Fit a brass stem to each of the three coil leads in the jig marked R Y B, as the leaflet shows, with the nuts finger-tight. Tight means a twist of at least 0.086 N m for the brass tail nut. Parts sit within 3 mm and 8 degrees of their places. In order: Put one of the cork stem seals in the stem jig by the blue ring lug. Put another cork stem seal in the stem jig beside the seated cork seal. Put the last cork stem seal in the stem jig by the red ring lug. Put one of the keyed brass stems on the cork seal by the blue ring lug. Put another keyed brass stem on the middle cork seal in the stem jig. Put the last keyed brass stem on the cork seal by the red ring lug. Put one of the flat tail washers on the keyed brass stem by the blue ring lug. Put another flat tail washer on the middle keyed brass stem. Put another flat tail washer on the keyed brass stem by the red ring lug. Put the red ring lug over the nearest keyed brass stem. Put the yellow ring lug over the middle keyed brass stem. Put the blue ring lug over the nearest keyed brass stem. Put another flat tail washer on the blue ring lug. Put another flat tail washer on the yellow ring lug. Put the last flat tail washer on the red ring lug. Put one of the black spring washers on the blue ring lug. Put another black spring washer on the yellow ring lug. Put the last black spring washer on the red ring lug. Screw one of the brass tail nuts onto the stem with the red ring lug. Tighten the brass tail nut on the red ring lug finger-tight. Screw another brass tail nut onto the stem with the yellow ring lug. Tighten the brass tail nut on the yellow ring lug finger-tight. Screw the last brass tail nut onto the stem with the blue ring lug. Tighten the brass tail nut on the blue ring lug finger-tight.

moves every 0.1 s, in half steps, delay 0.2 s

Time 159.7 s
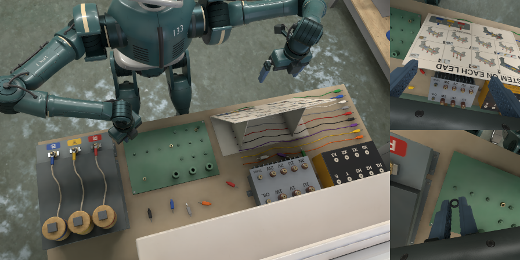C566 R463769348501600500567499574013e390696350 L588707386500600500596500527110e614684449

R413492479500528502500
R432504481500522502500
R450514485500516502500
R475522493
R492524499e498500502
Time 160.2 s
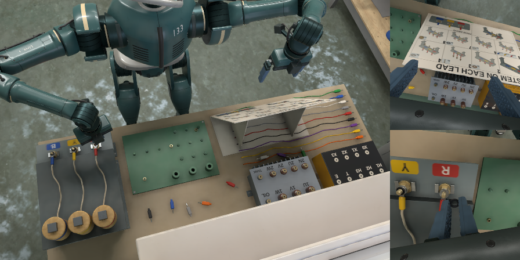C566 R439765343501600500584499554013e369700368 L588707386500600500596500527110e614684449

R500516500
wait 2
R500500500
hold
R502504498
R502506498
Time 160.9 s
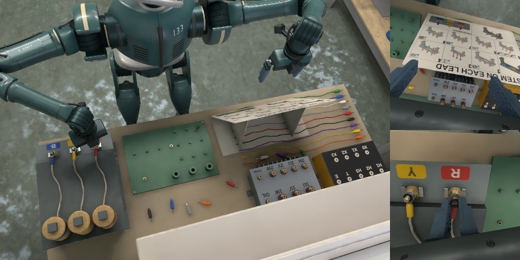C566 R436770342500600500586500551013e368701370 L588707386500600500596500527110e614684449

R502506498
R500508500
R500510502
R500512502
R500512500
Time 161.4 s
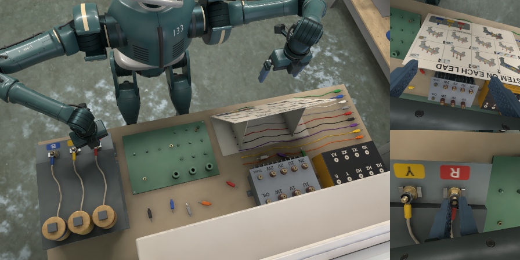C566 R436771342500600500586500551013e368702369 L588707386500600500596500527110e614684449

R498510500
hold
R500504500
hold
hold
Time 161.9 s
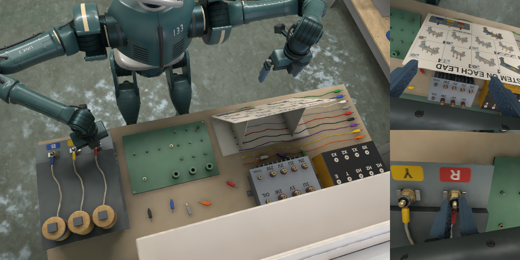C566 R436773342500600500586500551013e368702369 L588707386500600500596500527110e614684449

R500500500
hold
hold
hold
R500500500500500500511
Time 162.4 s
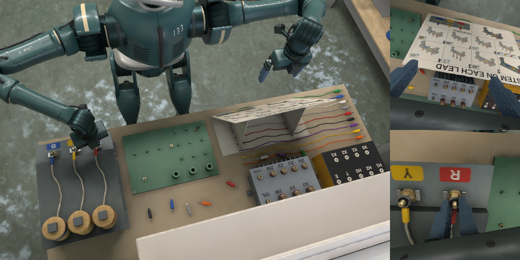C566 R436773342500600500586500551013e368702369 L588707386500600500596500527110e614684449

hold
hold
hold
R500494500
R502480500
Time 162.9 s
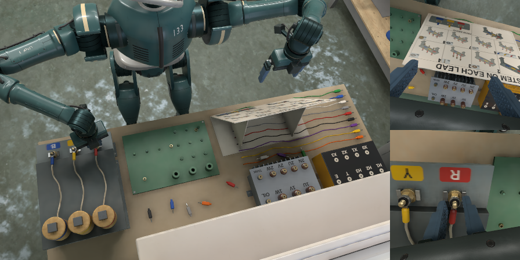C566 R436773342500600500586500551024e368702369 L588707386500600500596500527110e614684449

R508468495
R521462490
R538468480500498500500
R561484468
R578502460500496500500
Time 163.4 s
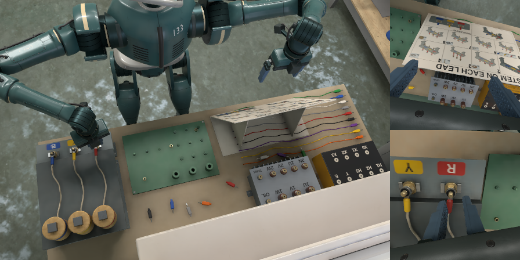C566 R439767340500600500586500551024e369701368 L588707386500600500596500527110e614684449

R586520457
R586532457500496498500e588496435
R584542457e589502443
R582552457498496500500
R576560462
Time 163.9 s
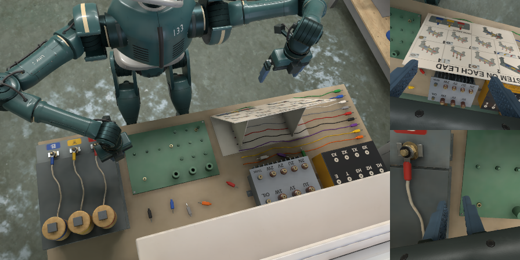C566 R460770330500600501584500554024e388697351 L588707386500600500596500527110e614684449

R571566465500496498500
R561574468
R546576475
R529572485
R513560493
